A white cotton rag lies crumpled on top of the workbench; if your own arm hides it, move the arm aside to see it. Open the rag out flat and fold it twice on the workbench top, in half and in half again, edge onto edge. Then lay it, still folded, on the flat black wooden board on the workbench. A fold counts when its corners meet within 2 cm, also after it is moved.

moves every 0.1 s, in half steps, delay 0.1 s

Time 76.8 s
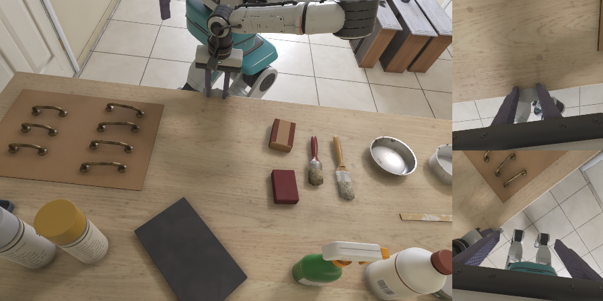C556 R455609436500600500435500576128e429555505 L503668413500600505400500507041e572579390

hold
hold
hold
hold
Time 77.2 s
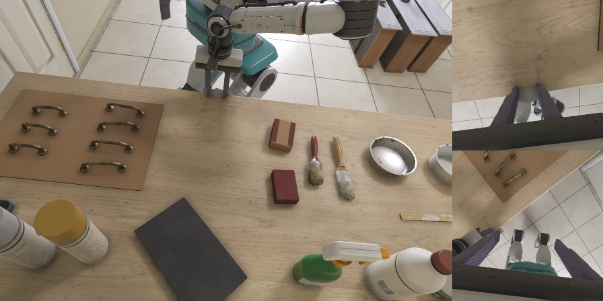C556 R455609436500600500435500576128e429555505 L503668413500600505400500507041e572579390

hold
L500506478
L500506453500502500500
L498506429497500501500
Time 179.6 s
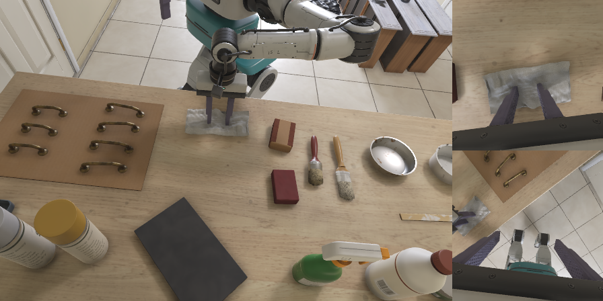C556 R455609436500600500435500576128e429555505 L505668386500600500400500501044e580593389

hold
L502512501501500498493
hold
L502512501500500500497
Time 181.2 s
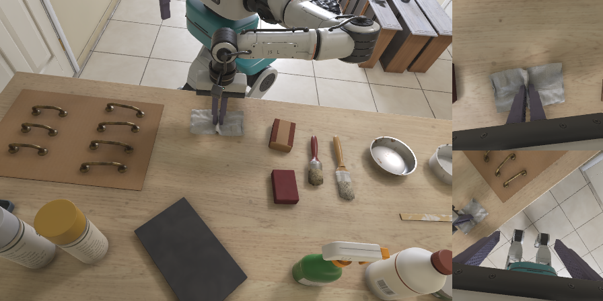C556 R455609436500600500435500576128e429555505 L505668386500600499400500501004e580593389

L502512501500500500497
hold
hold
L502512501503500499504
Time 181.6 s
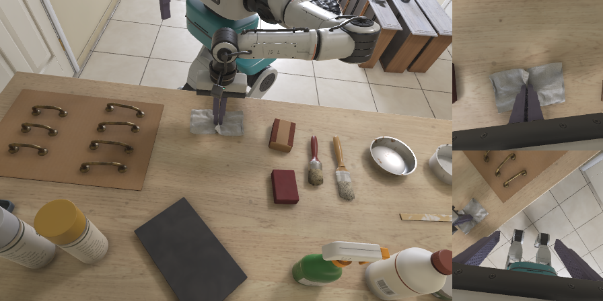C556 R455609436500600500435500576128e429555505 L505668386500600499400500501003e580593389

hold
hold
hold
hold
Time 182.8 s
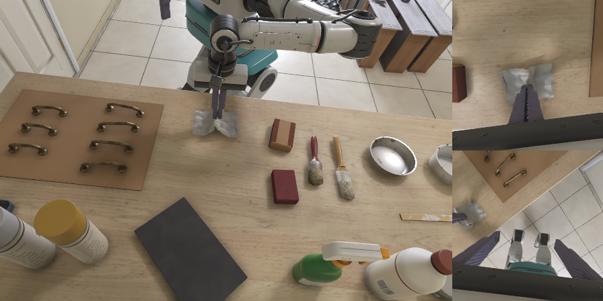C556 R455609436500600500435500576128e429555505 L504657383500600500400500501003e579590389

L479442467
L476446460497498501500
L475460453497488505500
L474472450495476509500
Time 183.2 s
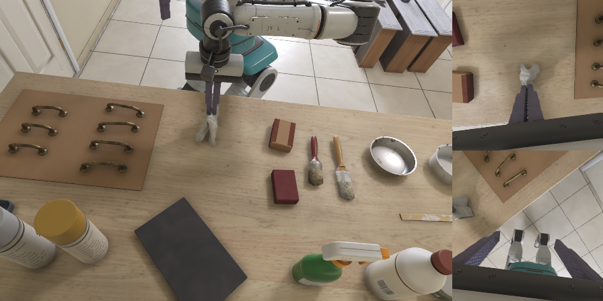C556 R455609436500600500435500576128e429555505 L499645375499600500400499500003e574582389

L471484447494466515500
L466494444493458519500
L466500440492454520500
L466500440490454520500
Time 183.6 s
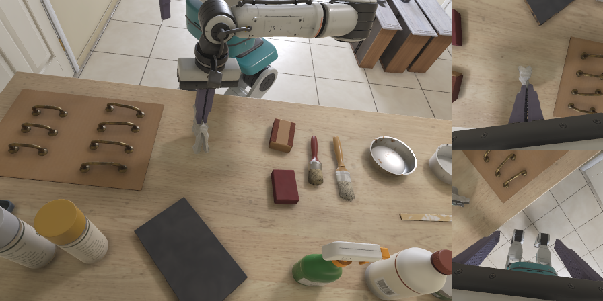C556 R455609436500600500435500576128e429555505 L492642363489599494405487472003e571580389

L465500441493454519500
L466500444493456519500
L475500453492464516500
L483500468494476511500
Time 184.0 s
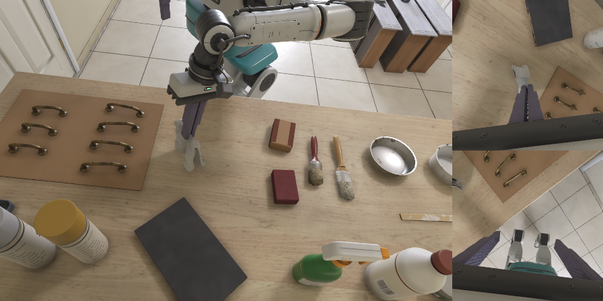C556 R455609436500600500435500576128e429555505 L484642351479596483422473444003e569579389

L490500484497488505500
L497500494
hold
hold
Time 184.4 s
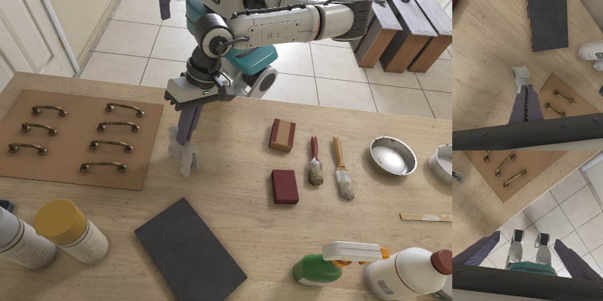C556 R455609436500600500435500576128e429555505 L483642347477595480428469438003e568579389

hold
hold
hold
hold
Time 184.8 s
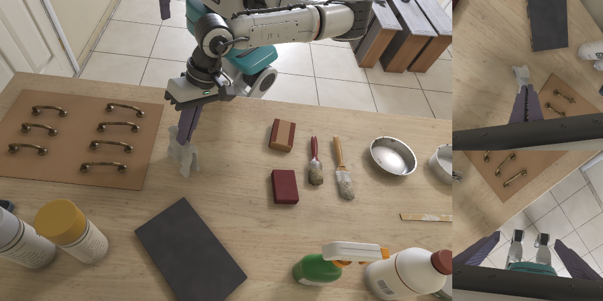C556 R455609436500600500435500576128e429555505 L483642347477595480428469438003e568579389

hold
hold
hold
L512512508493498510500e542536502
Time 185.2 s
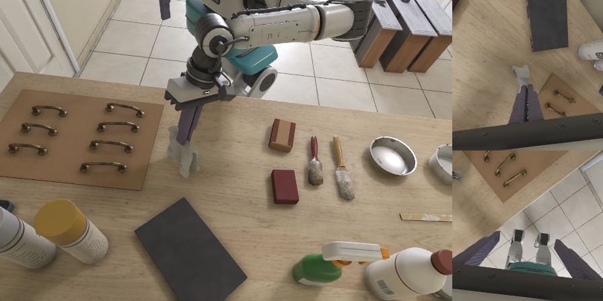C556 R455609436500600500435500576128e429555505 L483642348477595480428469438003e568579389

L522524518484498519500
L529530522478500525500
L528532524478500525500
L528534528482500522500
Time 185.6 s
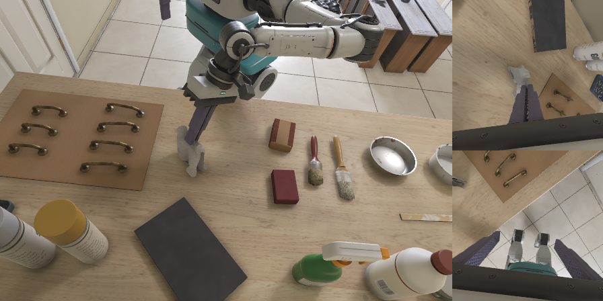C556 R455609436500600500435500576128e429555505 L488647351463587468434451443003e582593390

L531540532488500514500e541652535
L535544532495500506500e524634540
L537546533
L540544532
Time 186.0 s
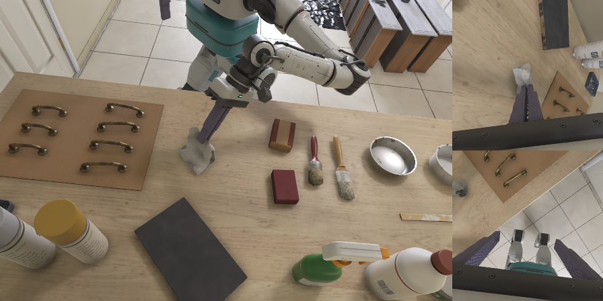C556 R455609436500600500435500576128e429555505 L495656358455581462439441447003e593625398

L534536529
L531530527
L527526525
L521520520
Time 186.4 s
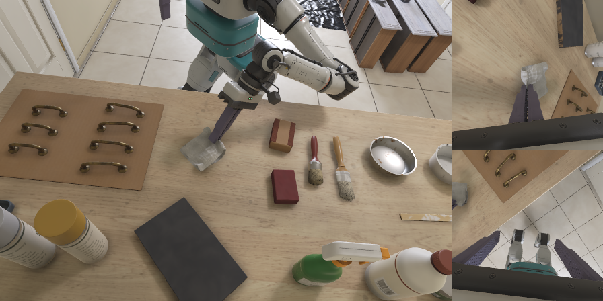C556 R455609436500600500435500576128e429555505 L502663365455581462439441447003e597641408

L512510508
L504502502
hold
hold
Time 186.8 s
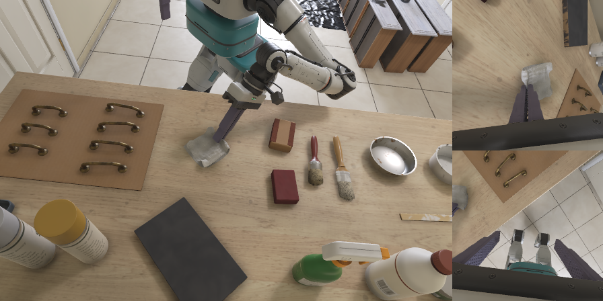C556 R455609436500600500435500576128e429555505 L505665366456581462439441447003e598645413

L500500500500500500516
hold
hold
hold
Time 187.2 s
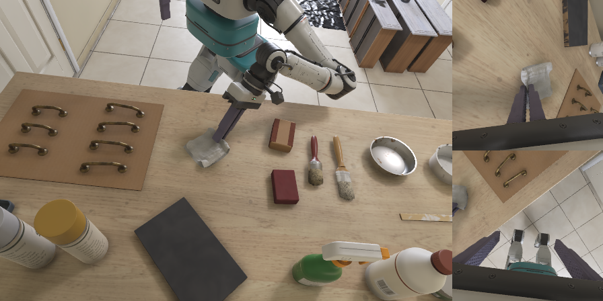C556 R455609436500600500435500576128e429555505 L505665366456581462439441447018e598645413

hold
hold
hold
hold
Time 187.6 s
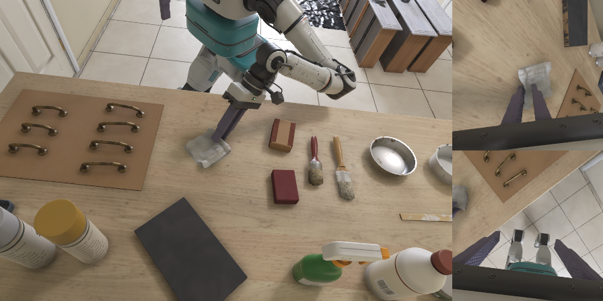C556 R455609436500600500435500576128e429555505 L505665366456581462439441447019e598645413

hold
hold
hold
hold
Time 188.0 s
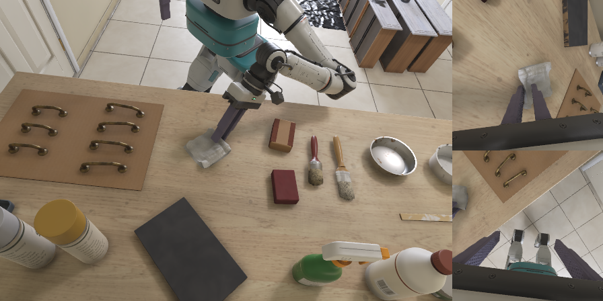C556 R455609436500600500435500576128e429555505 L505665366456581462439441447019e598645413

L497504501510500489503
L496506500521500477504
L496504498524500472500
L499504497524500472507
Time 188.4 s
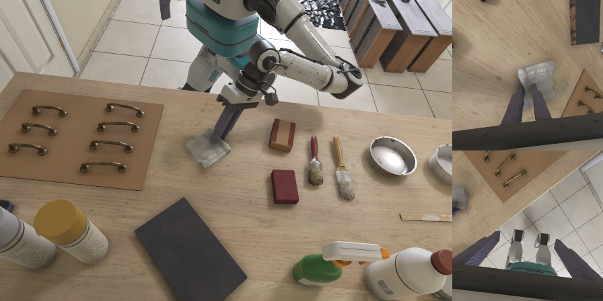C556 R455609436500600500435500576128e429555505 L504666366465589470433454442019e596637405

L499504497525502474500
L501508498525500474500
L501508498522500475500
L500508500518500478500
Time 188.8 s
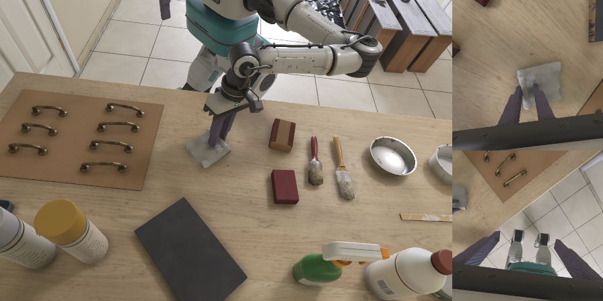C556 R455609436500600500435500576128e429555505 L504667366485598488426481436026e589605393

L497508501511500488500
L498508499505500496493
L496508498
L495508497
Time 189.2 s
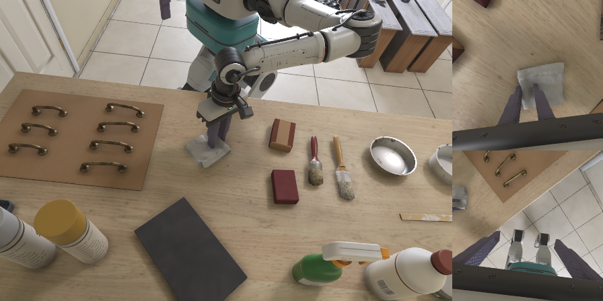C556 R455609436500600500435500576128e429555505 L504668366494600495425493435026e579589390

L494508495499500502504
L496508498500502500493
L496508495
L496508495
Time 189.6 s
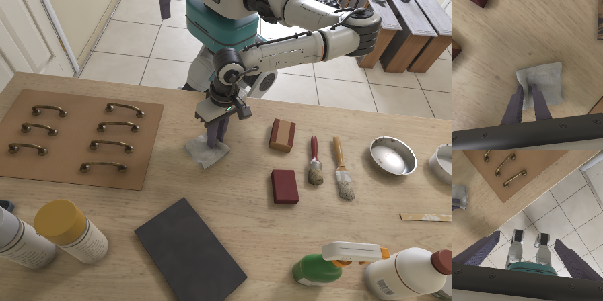C556 R455609436500600500435500576128e429555505 L503668365494600494424492435020e578589389

L497508496
hold
L502508501500500500496
hold
